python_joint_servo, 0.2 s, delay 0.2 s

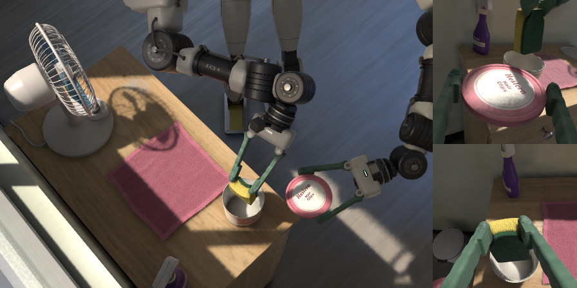R joints 88 6 -59 80 -1 -109 82, 763 -139 232, 60 -50 -62, -63 -77 0, 39. L joints 93 19 -82 44 -19 49 -128, 775 29 136, 20 -96 -19, -98 -20 0, 117. Torso joints 451. Camera 1212 -197 1379, -43 0 -90, 7 100 -3
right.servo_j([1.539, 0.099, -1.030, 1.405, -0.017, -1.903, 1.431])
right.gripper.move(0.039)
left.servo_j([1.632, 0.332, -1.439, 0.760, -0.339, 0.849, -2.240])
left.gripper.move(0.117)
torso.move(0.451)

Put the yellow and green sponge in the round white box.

right.servo_j([1.502, 0.115, -1.084, 1.395, 0.000, -1.862, 1.477])
right.gripper.move(0.038)
left.gripper.move(0.108)
